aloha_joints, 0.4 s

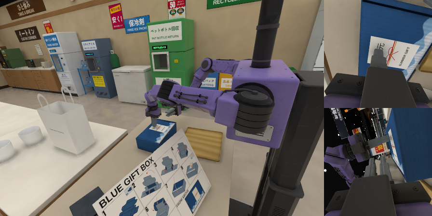R joints 98 31 16 80 -134 88 92, 549 -154 140, 28 96 -1, -10 1 -100, 13. L joints 94 -10 51 45 -37 -75 -22, 599 -42 104, 5 -3 -100, -100 -2 -5, 0. Torso joints 812. Base. Camera 91 683 637, 47 -78 -43, -87 -48 -9
[1.648, -0.174, 0.888, 0.781, -0.640, -1.302, -0.377, 0.00, 1.711, 0.537, 0.286, 1.395, -2.343, 1.536, 1.603, 0.14, 0.812, 0.000, 0.000, 0.000]

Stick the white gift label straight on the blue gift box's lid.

[1.713, -0.108, 0.883, 1.016, -0.721, -1.206, -0.275, 0.00, 1.796, 0.655, 0.288, 1.534, -2.124, 1.389, 1.455, 0.14, 0.811, 0.000, 0.000, 0.000]
